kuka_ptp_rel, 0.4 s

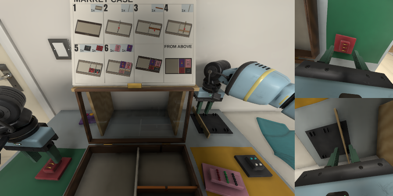R joints 129 32 -88 63 -89 95 -148, 658 -272 76, 1 0 -100, 2 100 0, 31. L joints 132 69 -90 123 -84 95 -128, 428 322 69, 0 1 -100, 5 100 1, 60. Torso joints 294. Base. Head 0 32. Camera 238 0 416, 85 0 -53, 0 -100 0

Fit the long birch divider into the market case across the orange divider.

R: PTP_REL {A1 -3.08, A2 0.06, A3 -0.32, A4 0.05, A5 -0.99, A6 -3.17, A7 -0.58}
L: PTP_REL {A1 0.01, A2 0.04, A3 0.01, A4 0.05, A5 0.01, A6 0.00, A7 0.01}
